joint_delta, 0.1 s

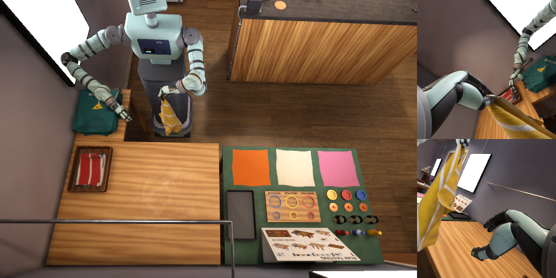R joints 50 72 -58 116 39 -13 69, 503 -135 264, 25 60 -76, 77 35 53, 48, tips 12 9 104, 17 70 105, 3 70 105. L joints 68 19 11 93 125 -134 29, 496 98 481, 11 -41 -91, -23 88 -42, 0, tips 13 -36 103, 17 -46 105, 4 -43 103. Torso joints 314. Base. Camera 1122 290 1495, -37 4 -93, -1 100 4

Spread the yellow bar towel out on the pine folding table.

R405433600512436478518495t500502500i500498500m500498500 L500500500500500500500501t502486494i500511496m500502499 B500500500
